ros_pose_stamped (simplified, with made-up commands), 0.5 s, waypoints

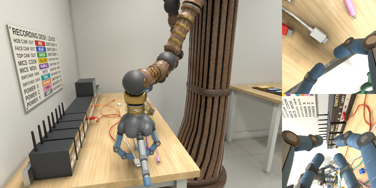R 441 -4 176, 85 50 -15, -45 56 -69, 38, tips 0 -29 179, 29 0 179, 0 28 179, -28 0 179. L 497 625 55, 0 0 -100, -100 -6 0, 31, tips 0 25 163, 146 0 157, 0 -25 163, -144 0 159. Base. Camera 556 1164 436, -14 -96 -25, -99 15 -3
right_pose: {position: {x: 0.4414, y: -0.0042, z: 0.1757}, orientation: {x: -0.460, y: 0.603, z: -0.080, w: 0.647}}
right_gripper: {position: 0.0379}
right_thumb: {thumb_x: 0.0000, thumb_y: -0.0292, thumb_z: 0.1789}
right_index: {index_x: 0.0285, index_y: 0.0000, index_z: 0.1789}
right_middle: {middle_x: 0.0001, middle_y: 0.0283, middle_z: 0.1790}
right_ring: {ring_x: -0.0280, ring_y: 0.0004, ring_z: 0.1788}
left_pose: {position: {x: 0.4974, y: 0.6254, z: 0.0549}, orientation: {x: 0.729, y: -0.684, z: 0.001, w: 0.000}}
left_gripper: {position: 0.0309}
left_thumb: {thumb_x: 0.0000, thumb_y: 0.0251, thumb_z: 0.1632}
left_index: {index_x: 0.1462, index_y: 0.0000, index_z: 0.1574}
left_middle: {middle_x: -0.0001, middle_y: -0.0254, middle_z: 0.1627}
left_ring: {ring_x: -0.1441, ring_y: -0.0001, ring_z: 0.1593}
base: {forward: 0.0000, left: 0.0000, turn_left: 0.000}

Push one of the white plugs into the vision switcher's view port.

right_pose: {position: {x: 0.4414, y: -0.0041, z: 0.1756}, orientation: {x: -0.459, y: 0.603, z: -0.080, w: 0.647}}
right_gripper: {position: 0.0382}
right_thumb: {thumb_x: 0.0000, thumb_y: -0.0288, thumb_z: 0.1793}
right_index: {index_x: 0.0286, index_y: 0.0000, index_z: 0.1793}
right_middle: {middle_x: 0.0001, middle_y: 0.0287, middle_z: 0.1791}
right_ring: {ring_x: -0.0283, ring_y: 0.0004, ring_z: 0.1782}
left_pose: {position: {x: 0.4962, y: 0.6041, z: 0.0257}, orientation: {x: 0.751, y: -0.660, z: -0.002, w: -0.001}}
left_gripper: {position: 0.0312}
left_thumb: {thumb_x: 0.0000, thumb_y: 0.0251, thumb_z: 0.1635}
left_index: {index_x: 0.1468, index_y: 0.0000, index_z: 0.1573}
left_middle: {middle_x: 0.0000, middle_y: -0.0257, middle_z: 0.1631}
left_ring: {ring_x: -0.1466, ring_y: -0.0001, ring_z: 0.1569}
base: {forward: 0.0001, left: -0.0001, turn_left: 0.000}
